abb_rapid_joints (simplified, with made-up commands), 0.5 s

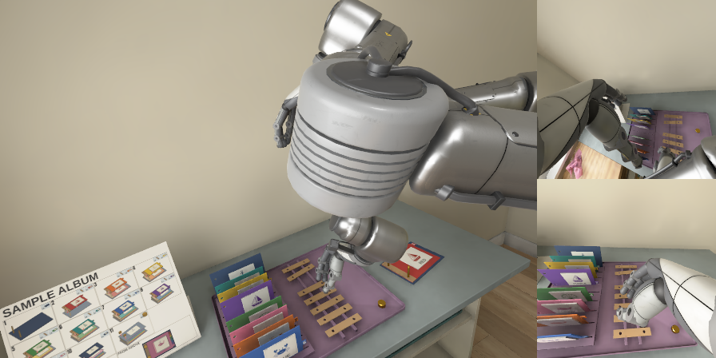R joints 97 7 -101 81 -119 84 -8, 589 127 161, 37 31 -88, 51 -85 -8, 27, tips 15 29 134, 25 72 135, 7 72 135, -11 73 131. L joints 97 51 -60 118 75 -98 86, 609 61 525, 0 0 -100, -100 0 0, 104, tips 9 10 133, 25 -112 135, 6 -113 135, -11 -113 131. Torso joints 809. Base. Camera 379 609 690, 51 -77 -38, -86 -48 -18
T_ROB_R: MoveAbsJ [96.7,7.0,-100.5,81.4,-119.5,83.8,-8.4], v10, fine, tool0;
T_ROB_R: g_MoveTo 26.5;
T_ROB_R: Set_thumb [15.1,29.3,134.1];
T_ROB_R: Set_index [24.7,71.7,135.3];
T_ROB_R: Set_middle [6.8,72.3,134.9];
T_ROB_R: Set_ring [-11.3,72.6,131.4];
T_ROB_L: MoveAbsJ [96.8,50.6,-60.0,118.2,74.8,-98.2,85.7], v10, fine, tool0;
T_ROB_L: g_MoveTo 103.7;
T_ROB_L: Set_thumb [8.8,9.9,133.1];
T_ROB_L: Set_index [24.9,-112.4,134.9];
T_ROB_L: Set_middle [6.5,-112.6,135.3];
T_ROB_L: Set_ring [-11.3,-113.2,131.3];
Set_torso [809.1];
Set_base [0.0,0.0,0.0];

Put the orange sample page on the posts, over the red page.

T_ROB_R: MoveAbsJ [97.2,2.4,-103.0,71.6,-135.2,66.6,-16.7], v300, fine, tool0;
T_ROB_R: Set_thumb [14.9,29.4,134.1];
T_ROB_R: Set_ring [-11.3,72.1,131.4];
Set_base [0.1,0.0,0.0];
